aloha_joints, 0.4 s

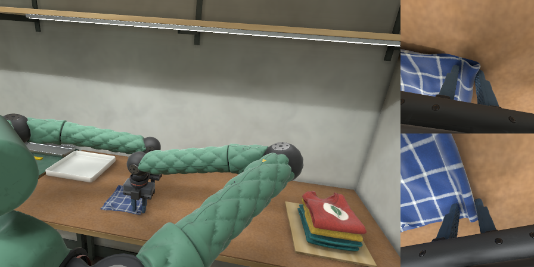R joints 110 43 -111 127 93 -73 85, 610 -107 15, 7 3 -100, -5 -100 -4, 29. L joints 101 17 -102 95 102 -84 -106, 735 -101 14, -7 4 -100, -5 -100 -4, 29. Torso joints 445. Base. Camera -257 -395 680, 93 7 -35, 11 -99 7
[1.756, 0.292, -1.777, 1.664, 1.782, -1.458, -1.853, 0.26, 1.925, 0.744, -1.942, 2.217, 1.625, -1.276, 1.479, 0.26, 0.445, 0.000, 0.000, 0.000]

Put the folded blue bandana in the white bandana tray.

[1.753, 0.302, -1.775, 1.670, 1.779, -1.452, -1.856, 0.15, 1.922, 0.737, -1.941, 2.213, 1.626, -1.275, 1.483, 0.14, 0.445, 0.000, 0.000, 0.000]
